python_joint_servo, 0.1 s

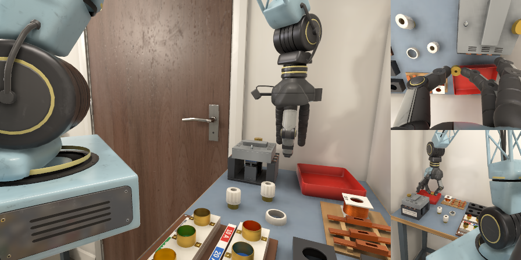R joints 16 19 10 120 -4 41 -34, 597 -60 127, 1 1 -100, 86 52 2, 19, tips 0 -22 176, 30 95 176, 0 20 177, -30 95 176. Torso joints 479. Camera 88 -397 264, 53 83 -17, 84 -54 0
arm.servo_j([0.271, 0.325, 0.181, 2.095, -0.077, 0.714, -0.585])
arm.gripper.move(0.019)
arm.move_thumb(0.000, -0.022, 0.176)
arm.move_index(0.030, 0.095, 0.176)
arm.move_middle(0.000, 0.020, 0.177)
arm.move_ring(-0.030, 0.095, 0.176)
torso.move(0.479)

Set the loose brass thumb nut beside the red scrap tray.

arm.servo_j([0.245, 0.384, 0.144, 2.109, -0.080, 0.639, -0.477])
arm.gripper.move(0.005)
arm.move_thumb(0.000, -0.009, 0.170)
arm.move_index(0.030, 0.095, 0.177)
arm.move_middle(0.000, 0.001, 0.170)
arm.move_ring(-0.030, 0.095, 0.177)
